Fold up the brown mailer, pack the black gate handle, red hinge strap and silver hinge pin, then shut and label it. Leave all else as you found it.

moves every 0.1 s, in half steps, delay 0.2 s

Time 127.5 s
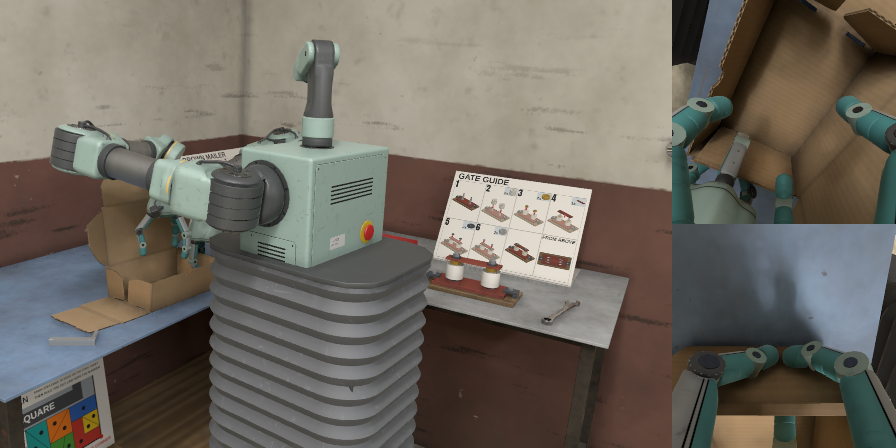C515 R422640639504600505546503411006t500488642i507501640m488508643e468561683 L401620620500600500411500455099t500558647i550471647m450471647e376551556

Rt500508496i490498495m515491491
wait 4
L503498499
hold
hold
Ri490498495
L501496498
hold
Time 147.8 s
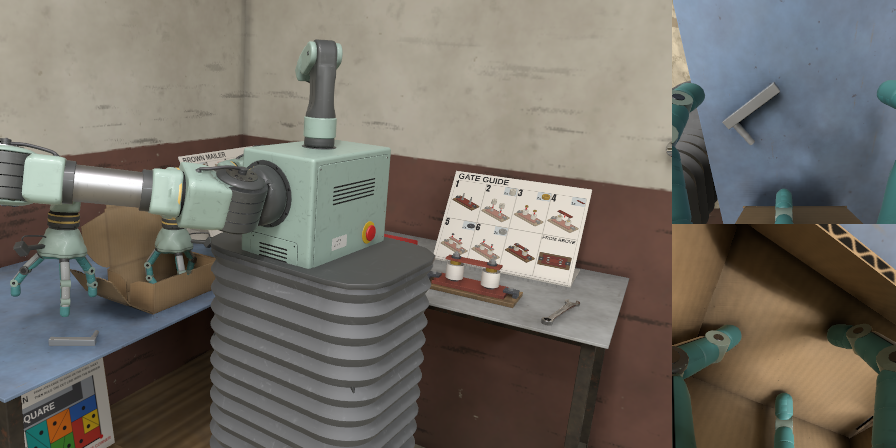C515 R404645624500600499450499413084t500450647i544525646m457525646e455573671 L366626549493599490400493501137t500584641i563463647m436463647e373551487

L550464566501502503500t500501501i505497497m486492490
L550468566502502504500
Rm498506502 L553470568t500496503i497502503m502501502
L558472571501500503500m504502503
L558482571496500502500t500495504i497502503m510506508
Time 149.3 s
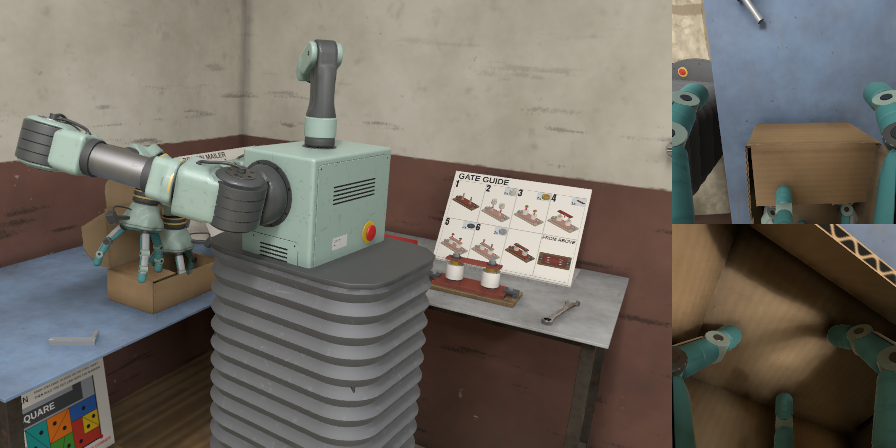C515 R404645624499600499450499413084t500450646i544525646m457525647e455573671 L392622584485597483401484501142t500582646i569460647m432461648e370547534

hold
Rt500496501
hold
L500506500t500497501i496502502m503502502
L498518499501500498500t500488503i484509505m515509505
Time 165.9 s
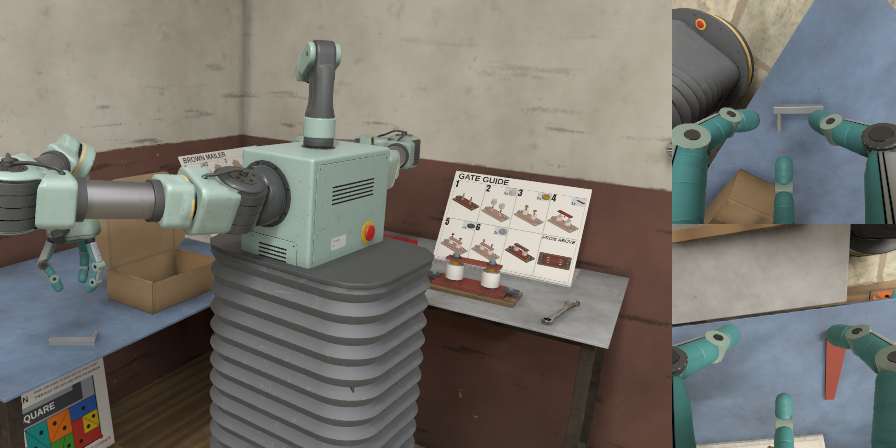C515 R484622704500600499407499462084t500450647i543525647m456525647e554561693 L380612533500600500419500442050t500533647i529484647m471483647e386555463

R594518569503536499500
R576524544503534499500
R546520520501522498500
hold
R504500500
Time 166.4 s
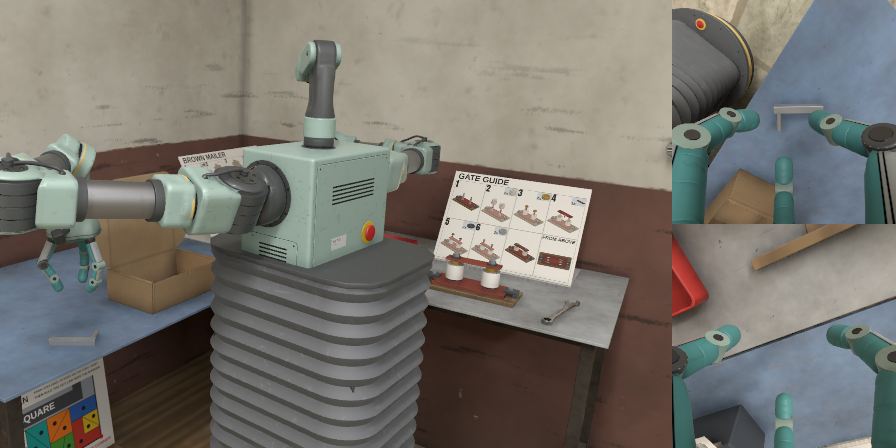C515 R505625721500600500401500486084t500450647i543525647m456525647e566564687 L380612533500600500419500442050t500533647i529484647m471483647e386555463

hold
hold
hold
hold
R499496497 L500498496
R498496496
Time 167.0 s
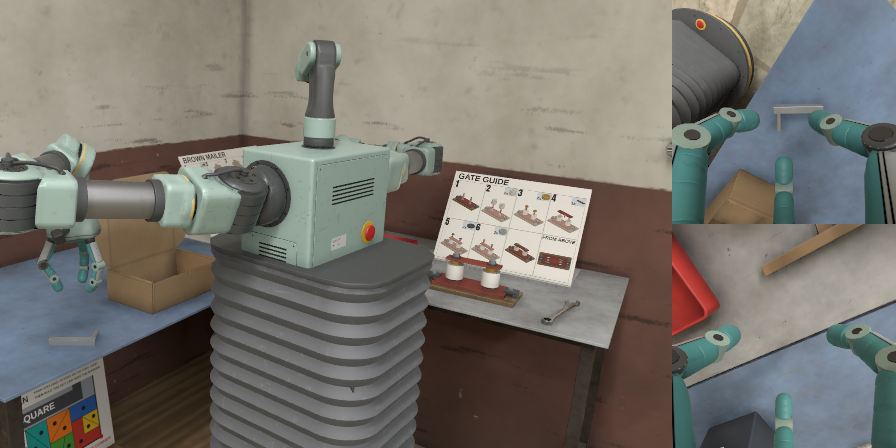C515 R507626723501600500400501491084t500450647i543525647m456525647e567564686 L380612533500600500419500442050t500533647i529484647m471483647e386555463

hold
L499498497
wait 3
B500500502
B501500510
B501499521
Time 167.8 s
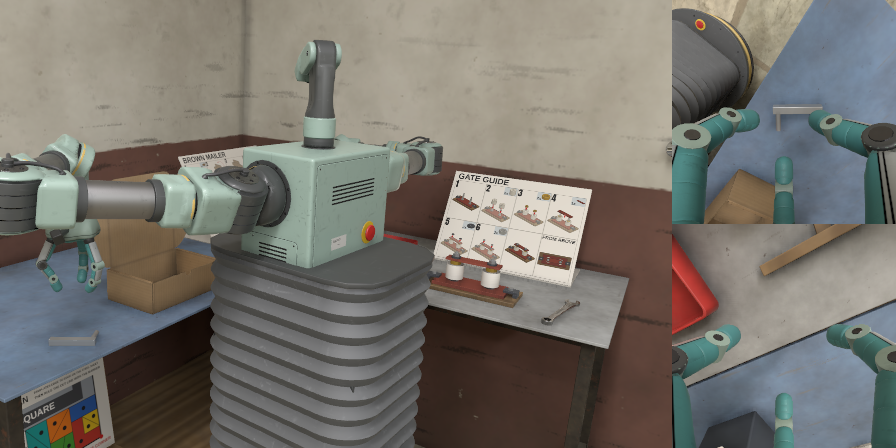C515 R507626722501600500400501491084t500450647i543525647m456525647e567564686 L380612532500600500419500442050t500533647i529484647m471483647e387555462

R499498497 B502498533
B503498543
B503498553
B504498562
B504497570
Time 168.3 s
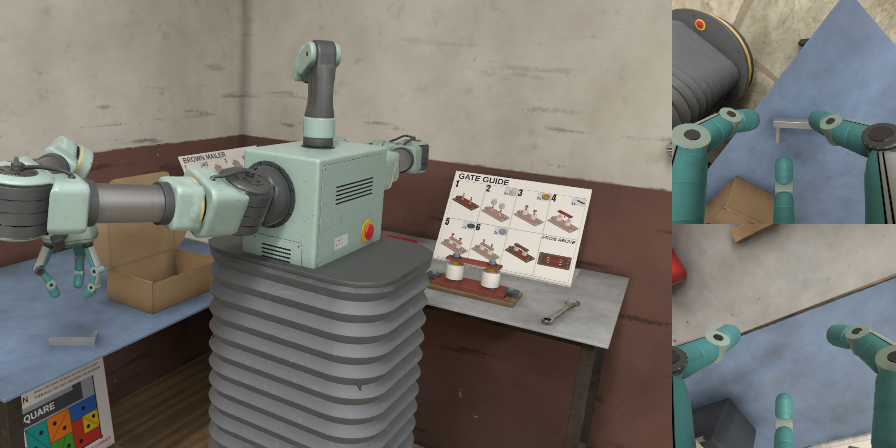C515 R492626723500600500402500483084t500450647i543525647m456525647e555564693 L382612523500600500424500435050t500533647i529484647m471483647e395555454

B505497576
B505497581
B505497584
B505496585
B505496584
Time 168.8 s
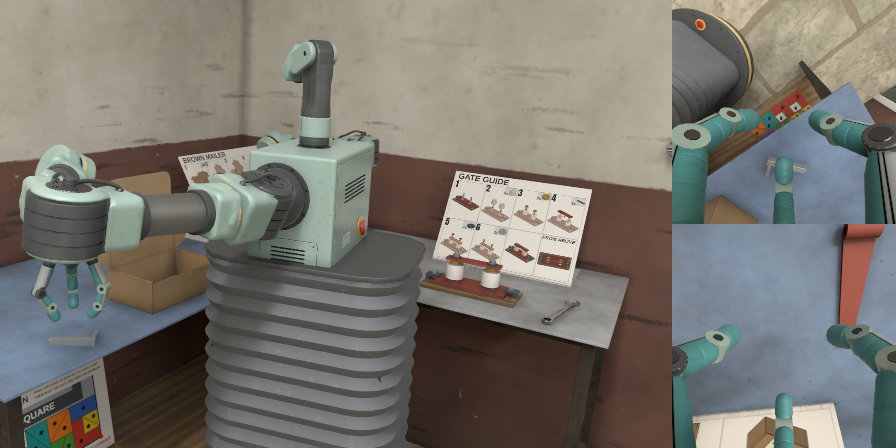C515 R450626719501600500409501459084t500450647i543525647m456525647e519564705 L393612498500600500442500418050t500533647i529484647m471483647e422555434

B505497582
B505497579
B504497573
B504497567
L503498499 B503498559
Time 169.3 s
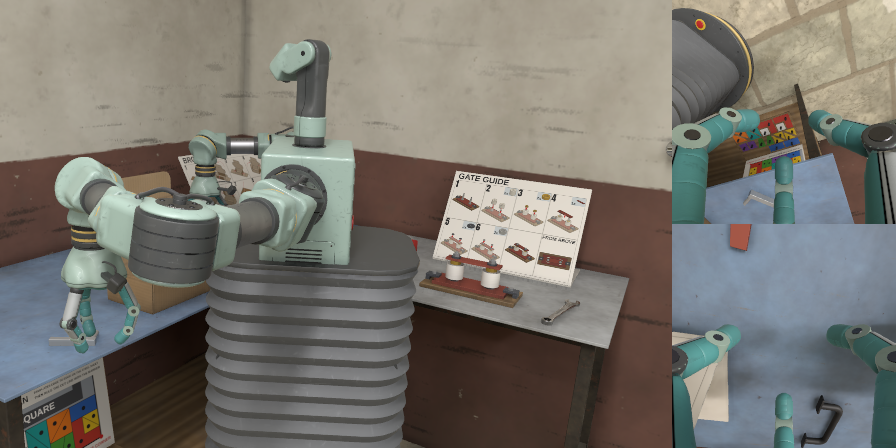C515 R404626701501600500425501434084t500450647i543525647m456525647e474564708 L413612473500600500469500405050t500533647i529484647m471483647e460555420

B503498550
B502498539
B502499528
B501499516
hold
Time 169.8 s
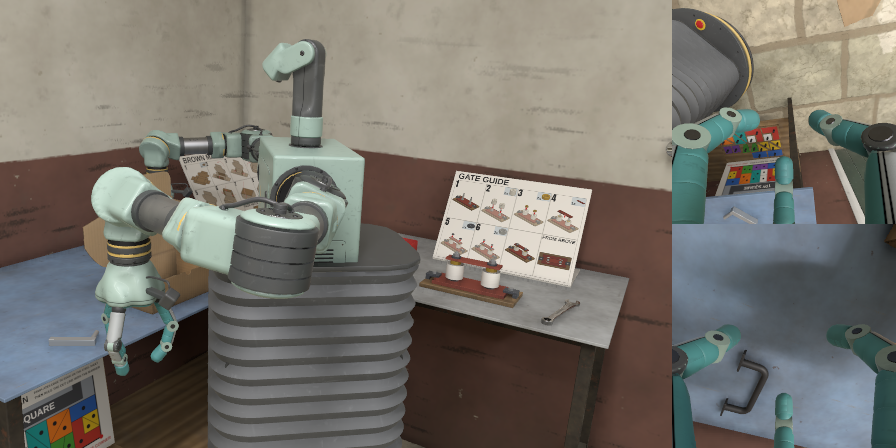C515 R377626682501600501439501420084t500450647i543525647m456525647e444564702 L431612460500600500488500401050t500533647i529484647m471483647e487555418

hold
hold
hold
hold
hold
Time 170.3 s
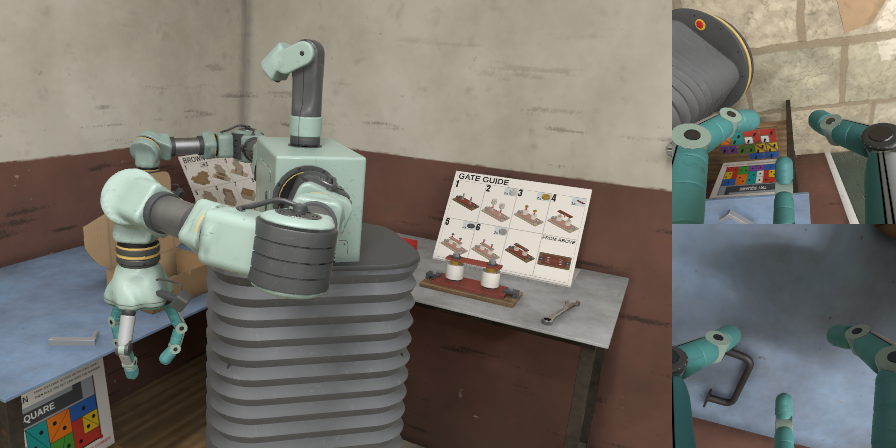C515 R373626679500600500442501419084t500450647i543525647m456525647e440564701 L434612459500600500491500400050t500533647i529484647m471483647e491555418

Rt500497501i503502501m497502501
Rt500488502i511507502m489506502
Rt500477501i520512501m480512501
Rt500473499i523513499m477513499
Rt500482498i517510498m483510498
Rt500491498i509505498
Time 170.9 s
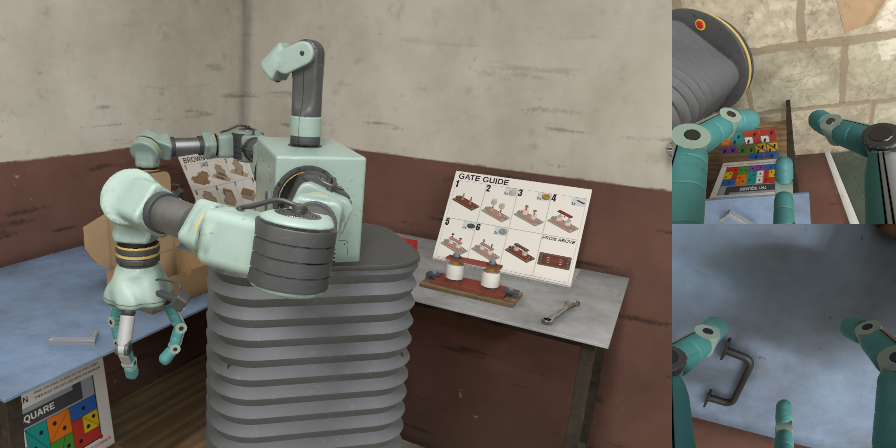C515 R373626679500600500442501419119t500432649i558534649m442534649e440564701 L434612459500600500491500400050t500533647i529484647m471483647e491555418

hold
hold
hold
Lt500505501i504497501m496498501
Lt500519504i516490504m483490504
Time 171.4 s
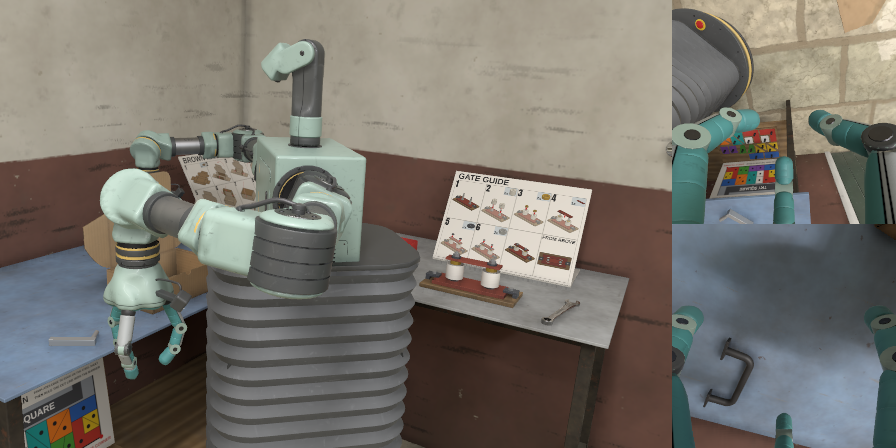C515 R373626679500600500442501419142t500418646i571541647m429541647e440564701 L434612459500600500491500400050t500533647i529484647m471483647e491555418

Lt500532503i531482502m469482502
Lt500542498i536480498m464479498
Lt500529496i527485496m473485496
Lt500516496
Lt500505498
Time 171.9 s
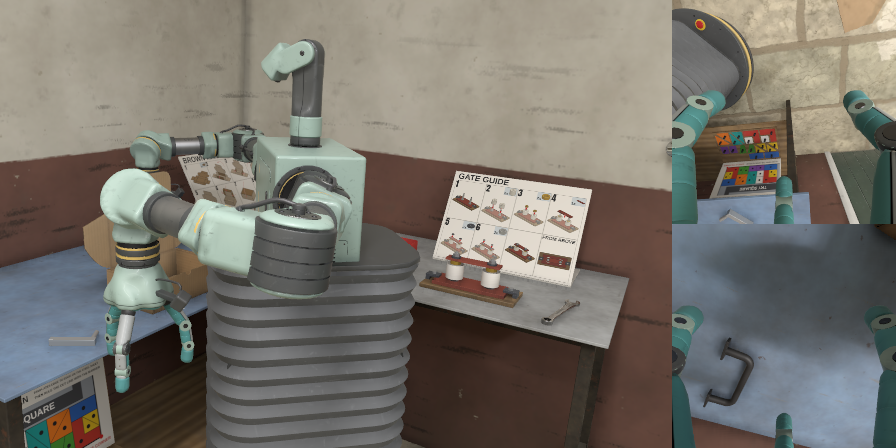C515 R373626679500600500442501419142t500418646i571541647m429541647e440564701 L434612459500600500491500400128t500573649i562464649m438464649e491555418

hold
Lt500501500
R500498500500492500500t500509500i493496500m507496500 Lt500489501i494503500m507503500
R497500505500474500500t500513500i490494500m511494500 Lt500486501i490506500m510506500
R493502508500456500500t500512500i491495499 Lm510505500
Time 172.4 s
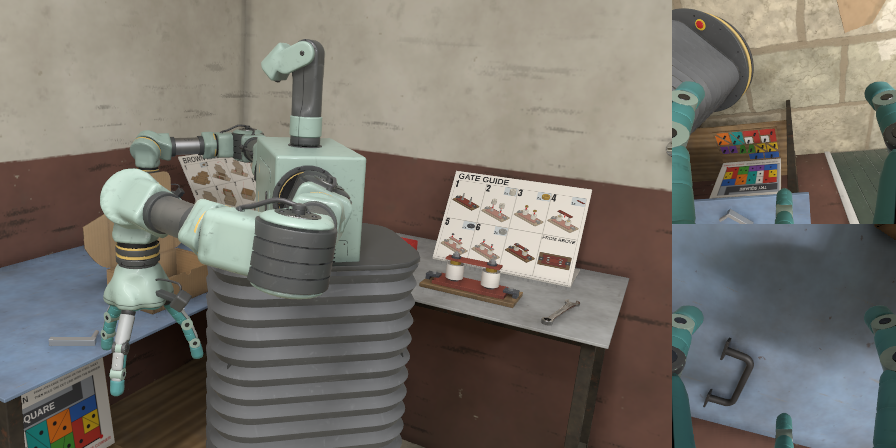C515 R373626679500600500442501419142t500418646i571541647m429541647e440564701 L434612459500600500491500400142t500582646i571460647m429460647e491555418

R490504510500444500500t500508500i491495499m509495499 Lt500493499i492505499m509505499
R490504510500442500500t500506500i491495500m509494500 Lt500495499i492505499m509505499
R490502510500442500500t500505500i490494500m510494500 Lt500496499i491505499m509505499
R490502513500442500500t500505500i489494500m510494500 Lt500495500i490505500m510506500
R490502513500442500500t500506500i490494500m510494500 Lt500493500i489506500m511507500
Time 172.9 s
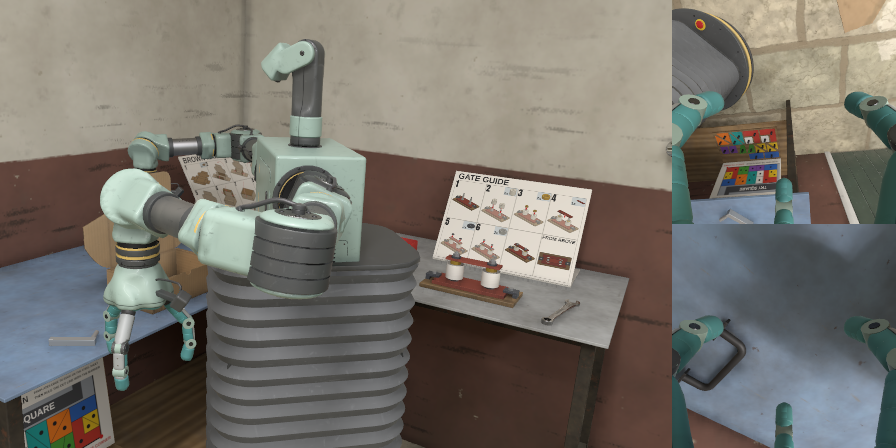C515 R371627680500600500472501404112t500435647i555532647m445531647e438564700 L434612459500600500491500400111t500565647i555469647m446469646e491555418

R490504513500442500500t500507500i490494500m510494500 Lt500492500i489506500m511506500
R489504512500442500500t500508500i490494498m510494498 Lt500492500i490506499m511506497
R489504512500442500500t500509500i490494494m510494494 Lt500492500i490506494m511506493
R489502512499442502500t500509500i490494490m510494490 Lt500492500i490506491m511506489
R490502513499442502500t500508500i489494488m511494488 Lt500492500i488507488m511506489
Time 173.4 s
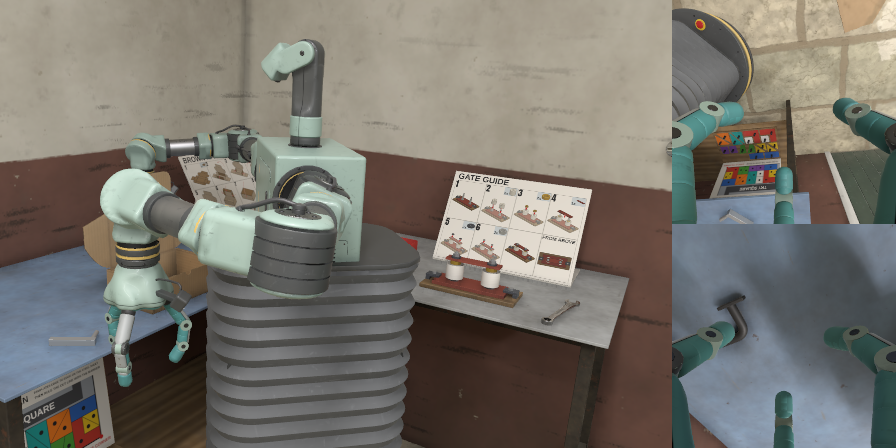C515 R368629683501600500515500401081t500446647i539522645m461522646e436564700 L434612459500600500491500400080t500554647i540477646m462478645e491555418

R490502513500442500500t500512494i490494492m510494492 Lt500488494i490506491m509505493
R490504513500442500500t500512490i497498496m504498496 Lt500488491i497502495m503502497
R489504515500442500500t500511488i498499499m503499499 Lt500488488i498501498m503502499
R489504515500442500500t500511491i498499499m502499499 Lt500489491i498501500
R488504514502442501500t500507498i496498498m504498498 Lt500493498i496502498m503502498
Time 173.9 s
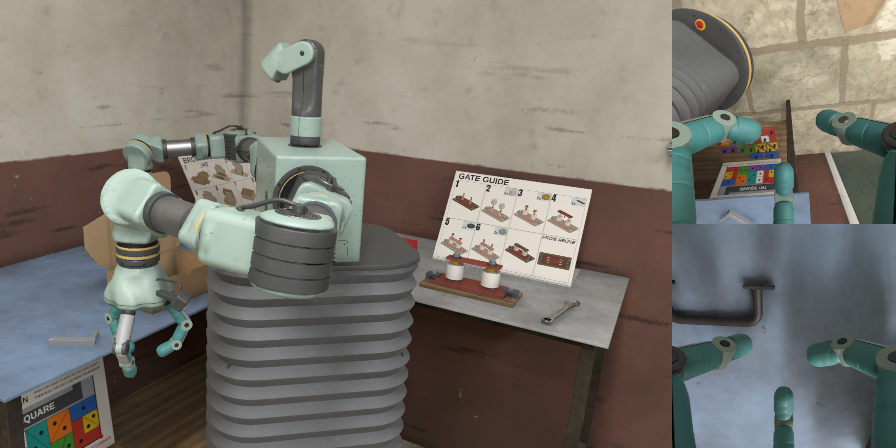C515 R365630686501600500555500417048t500463639i526515633m474515633e434564699 L434612459500600500491500400047t500537639i526485633m475485633e491555418

R488504514502442501500t500505501i487493493m513493493 Lt500495502i487507494m512507494
R489502515500442500500t500496503i499500501m500500501 Lt500504502i499500500m500500501
R488502516500444500500t500499498m497501502 Lt500501497m497498502
R489502515499444502500t500502497i506503503m494503503 Lt500497497i504498503m495497503
R488504514499442502500 Lt500496498i503499502m497498501
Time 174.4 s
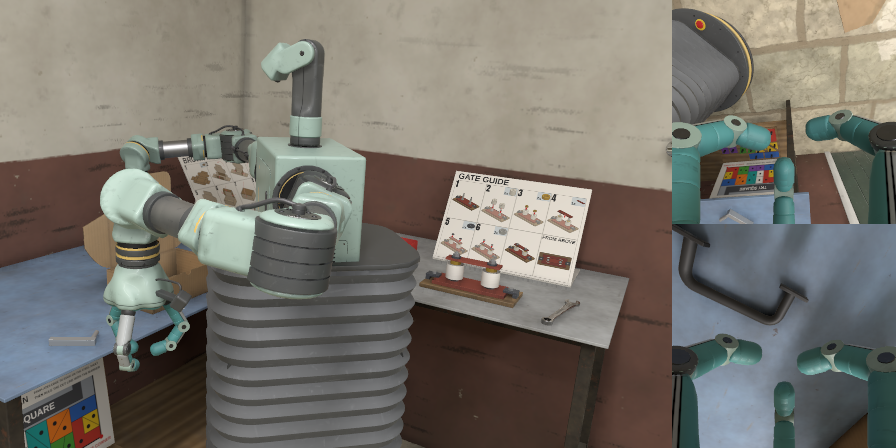C515 R362631689501600500585500448034t500470636i519511631m481511631e432564698 L434612459500600500491500400033t500530636i519489630m481489631e491555418

R488504514500442500500
R487504515500442500500e480494491 Le497502501
R487502515500442500500
R486502517499442502500
R487502515502442501500
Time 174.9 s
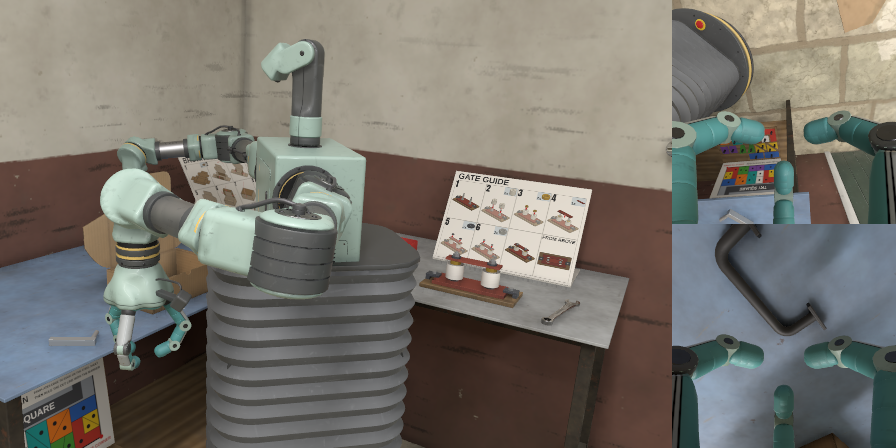C515 R359633693501600500599499488038t500473633i524513632m477513632e429565696 L434612459500600500491500400037t500527633i523487633m477486633e491555418

R487504515502442501500
R487502515502442501500
R485502514500442500500
R485502514500442500500
R485504514500442500500
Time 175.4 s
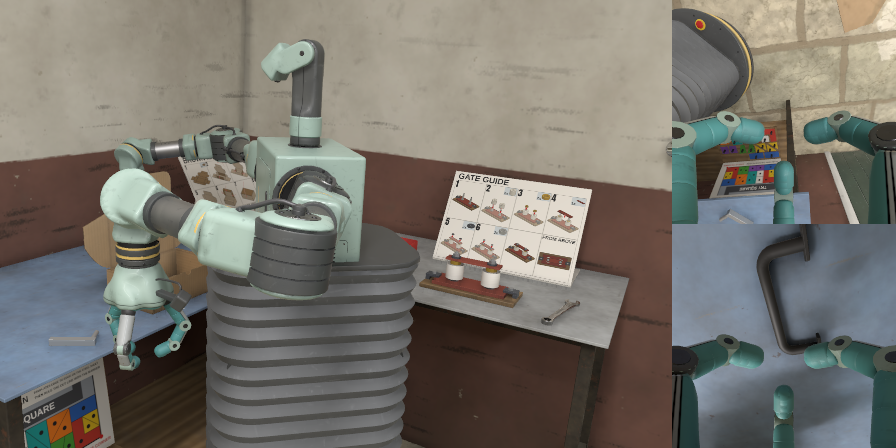C515 R356634696500600500595500531038t500473633i524513632m477513632e426564695 L434612459500600500491500400037t500527633i523487633m477486633e491555418

R485504514500442500500
R485504514500442500500
R485502514500442500500
R485502514499446502500
R487500511499456502500
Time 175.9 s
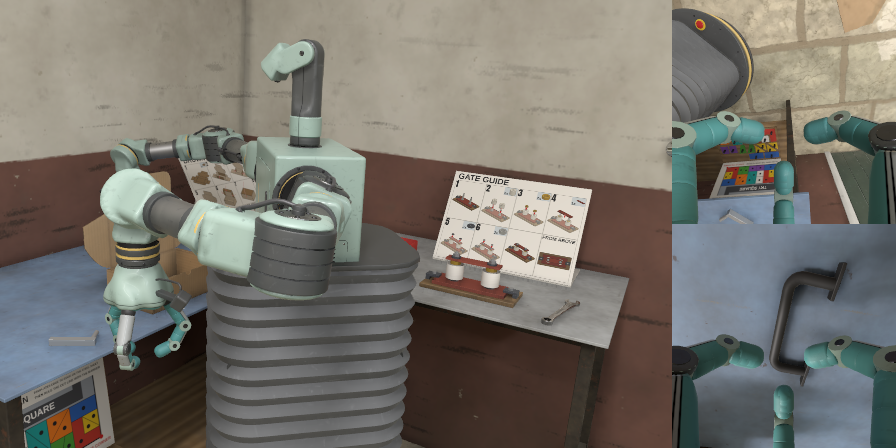C515 R352636700501600500574500568038t500473633i524513632m477513632e421564692 L434612459500600500491500400037t500527633i523487633m477486633e491555418

R492500507500470500500
R496498502502484501500
hold
hold
hold
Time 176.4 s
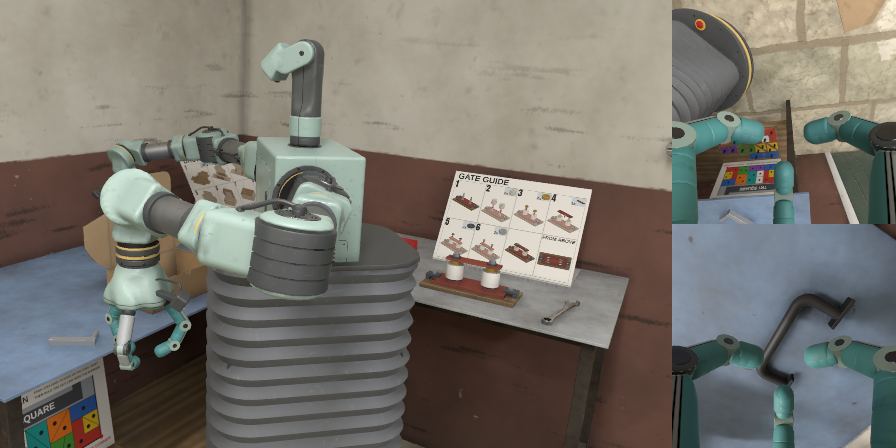C515 R349636701500600500554500584038t500473633i524513632m477513632e418565690 L433612459500600500491500400037t500527633i523487633m477486633e491555418

R504516498500494500500
R505536496500490500500
R505552496500488500500
R502554497500490500500
R501546498
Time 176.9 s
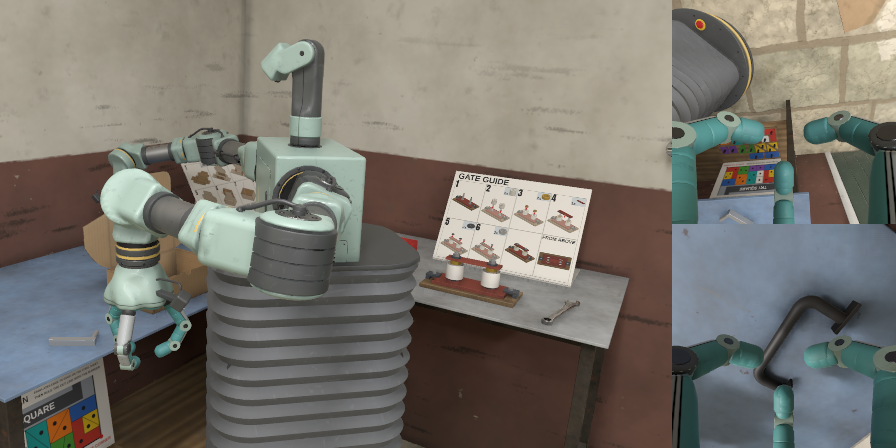C515 R350640701500600500550500586038t500473633i524513632m477513632e418566690 L434612459500600500491500400037t500527633i523487633m477486633e491555418

R503534499
R504518498
hold
hold
Rt500505500i497498500m503498500
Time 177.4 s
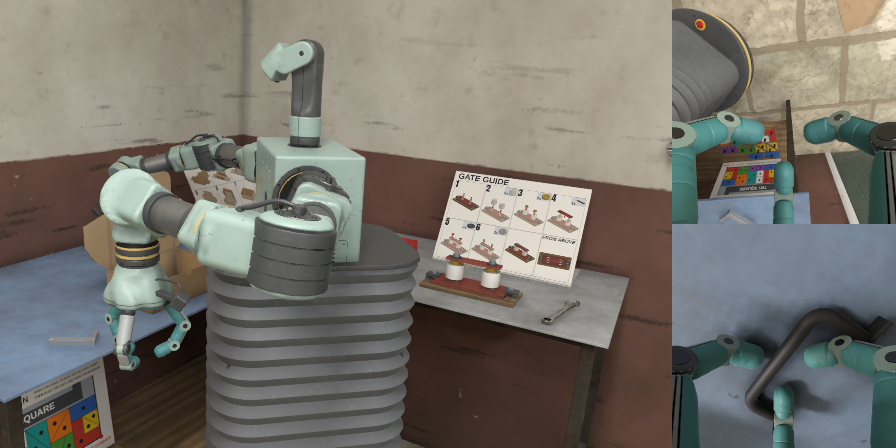C515 R350649701500600500547500588038t500473633i524513632m477513632e416569688 L433612459500600500491500400037t500527633i523487633m477486633e491555418

Ri496498500m504498500
Rt500505500i496498500m504498500
Rt500503500i496498500m504498500
Rt500503500i496498500m504498500
Rt500503500i496498500m504498500
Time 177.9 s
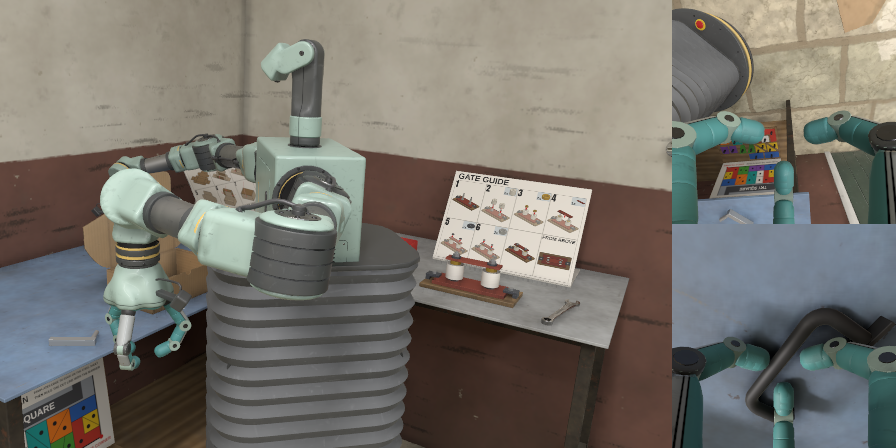C515 R350649701500600500547500588029t500478632i520511632m480511632e416569689 L434612459500600500491500400037t500527633i523487633m477486633e491555418

Rt500503500i496498500m504498500
Rt500498500i496498500m504498500
Ri496497500m504498500
Rt500498500i496497500m504498500
Ri496497500m504497500
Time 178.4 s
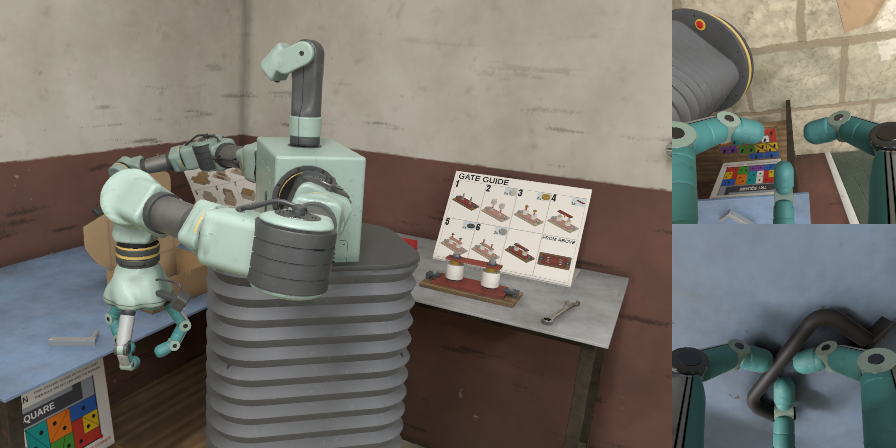C515 R350649701500600500547500588019t500480633i514508632m486508632e416569689 L434612459500600500491500400037t500527633i523487633m477486633e491555418

Ri496497500m504497500
Ri496497500m504497500
Ri495497500m504498500
Ri495497500m505498500
Rt500502500i497498500m503499500
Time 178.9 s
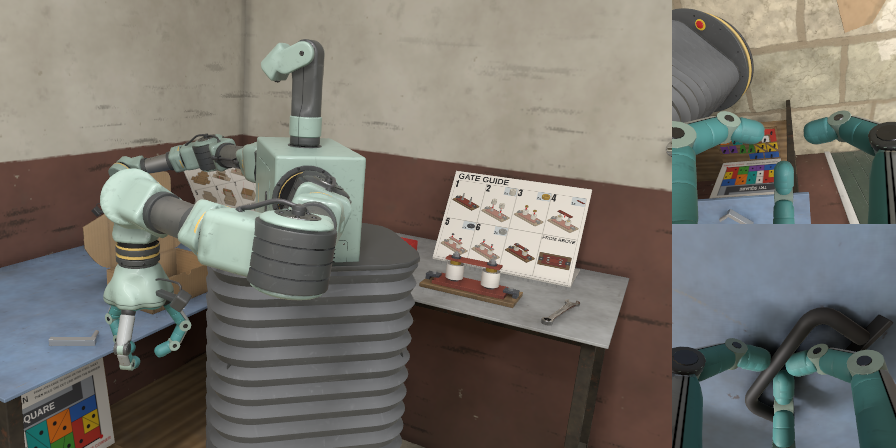C515 R350649701500600500547500588011t500479633i509505633m492505633e416569689 L434612459500600500491500400037t500527633i523487633m477486633e491555418

Rt500510495i490494491m509495492
Rt500517489i482489480m518490481
Rt500521484i476486471m523487472
Rt500520486i477487473m522487474
Rt500520487i476486474m523486474
hold
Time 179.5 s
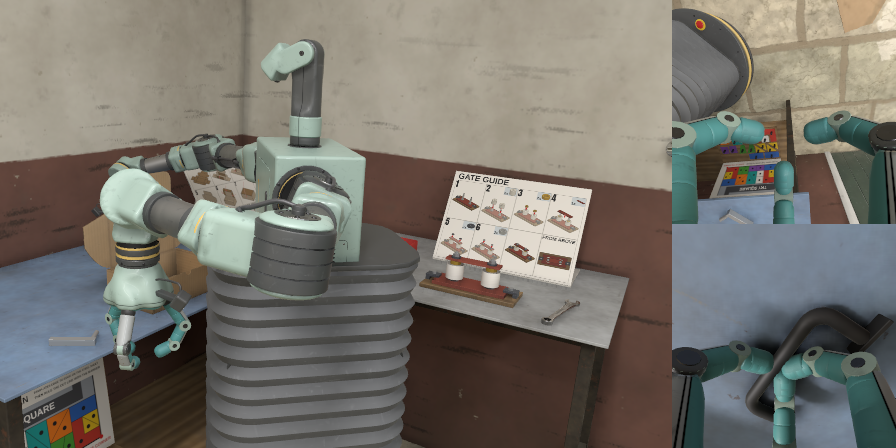C515 R350649701500600500547500588005t500482631i505504632m495504632e416569689 L433612459500600500491500400037t500527633i523487633m477486633e491555418

hold
Rt500519486
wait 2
R503494499
R503486499
R503476499
R503458499
R501442498i476485473
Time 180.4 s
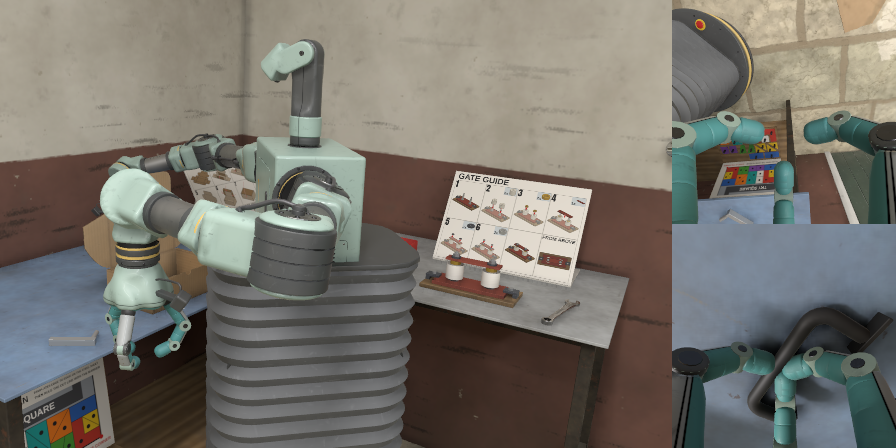C515 R350649701500600500547500588004t500483631i505504632m495505632e416569689 L434612459500600500491500400037t500527633i523487633m477486633e491555418

R501426498
R501424498
R503442499
hold
hold
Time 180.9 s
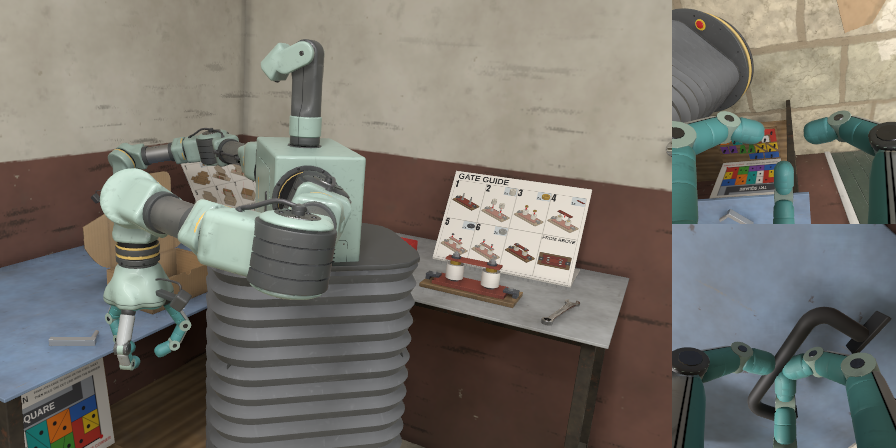C515 R350638701500600500547500588004t500483631i505504632m495505632e418565690 L434612459500600500491500400037t500527633i523487633m477486633e491555418

hold
R536496474500484500500
R569494450500468500500
R598494430500456500500
R609494424500452500500
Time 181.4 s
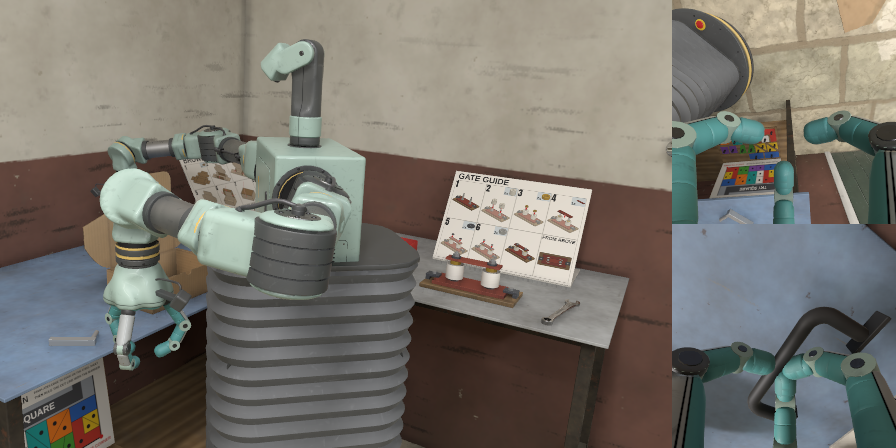C515 R350634700500600500546500589004t500483631i505504632m495505632e420564691 L433612459500600500491500400037t500527633i523487633m477486633e491555418

R611496421500450500500
R609496420498450499500
R595496428498456499500
R577496443498464499500
R551496465498476499500
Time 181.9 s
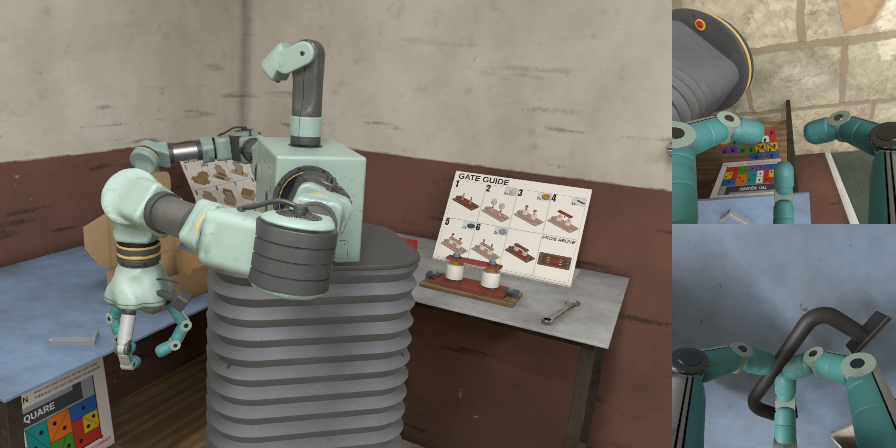C515 R372634685500600501513499599004t500483631i505504632m495505632e440565701 L434612459500600500491500400037t500527633i523487633m477486633e491555418

hold
hold
hold
hold
hold
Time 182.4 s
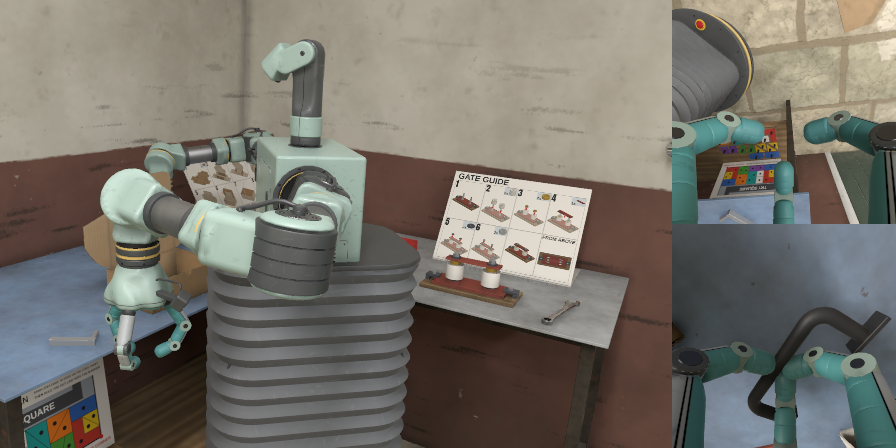C515 R382634677500600500496500600004t500483631i505504632m495505632e447566703 L434612459500600500491500400037t500527633i523487633m477486633e491555418

B500500496
B499501486
B498502474
B497503461
B496503451
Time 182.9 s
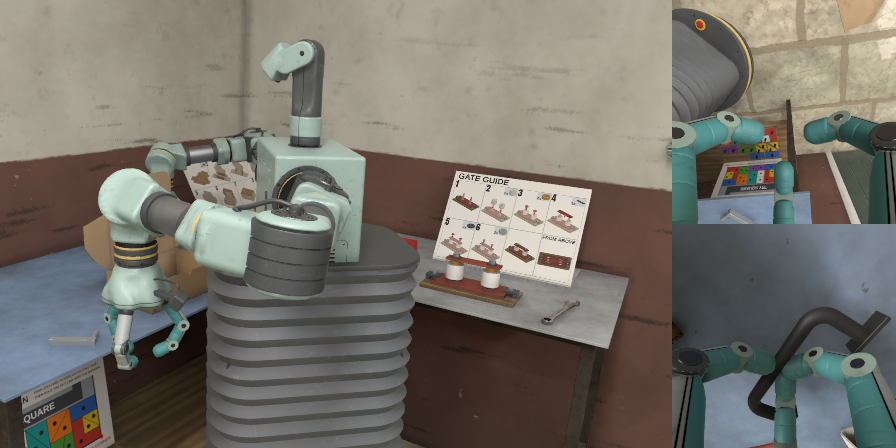C515 R384634679500600500497500600004t500483631i505504632m495505632e449566703 L432612459500600500489500401037t500527633i523487633m477486633e489555418

B495504440
B495504432
B494505425
B494505421
B494506418
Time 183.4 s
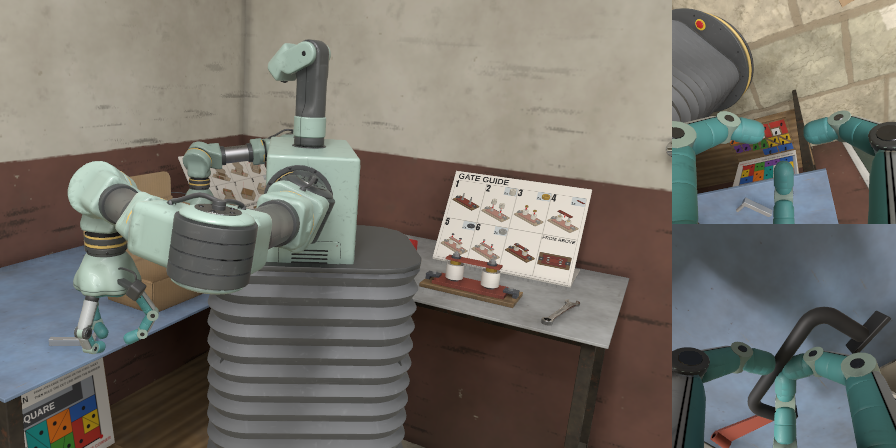C515 R409634695500600500515500599004t500483631i505504632m495505632e478566707 L417612471500600500471500404037t500527633i523487633m477486633e465555419

B494506417
B494505418
B494505421
B494505425
B495505432
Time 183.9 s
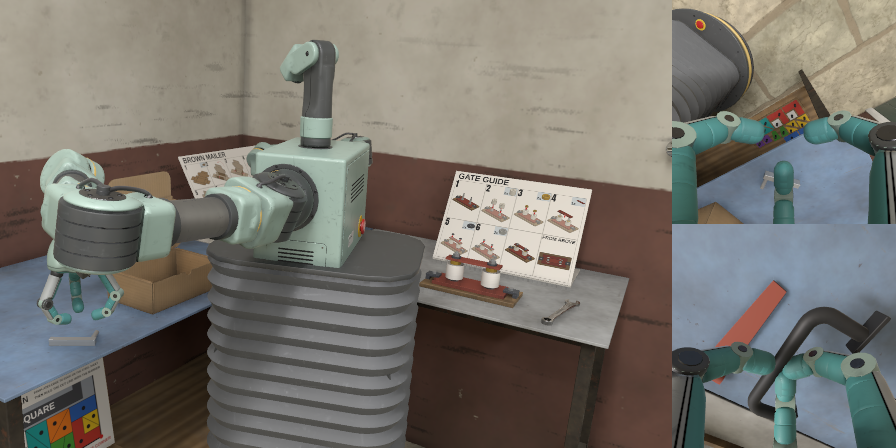C515 R454634711500600500543500590004t500484631i505504632m495505632e523566703 L397612494500600500445500416037t500527633i523487633m477486633e428555431

B496504440
B496503451
B497502462
B498502474
B499501485
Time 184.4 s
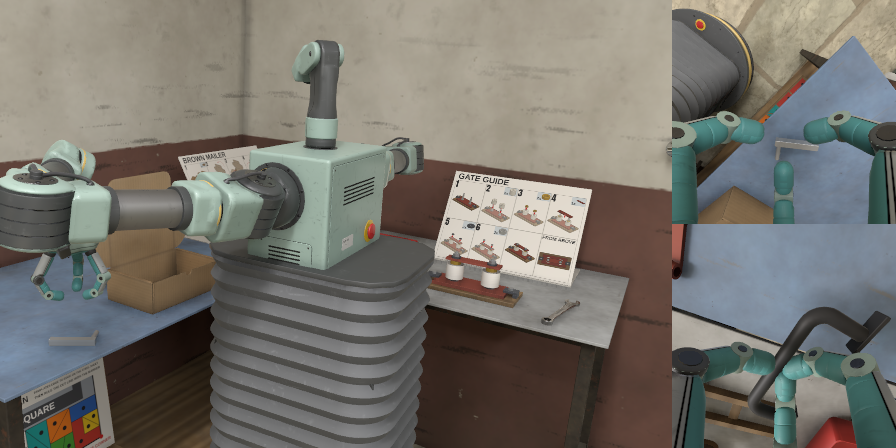C515 R491634714500600499562500578004t500484631i505504632m495505632e557566691 L386612516500600500428500431037t500527633i523487633m477486633e402555447

hold
hold
R495496493500504500500 B500500500
R467492465500520500500
R433488431500538500500
